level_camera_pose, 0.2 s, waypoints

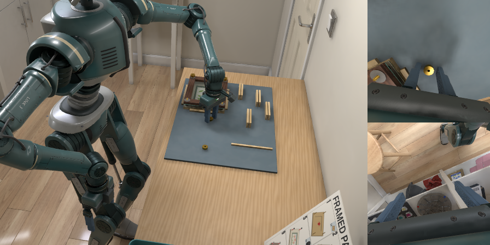R -225 987 791, 0 100 -1, 35 1 94, 110. L 150 979 1297, 0 100 0, -72 0 -70, 35. Base. Camera 1003, 2 61 79, 100 -4 0
R444747448500600499535501594110 L537745574500600500428500430035 B500500500

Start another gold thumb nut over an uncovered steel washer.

L537745574500600500428500430000
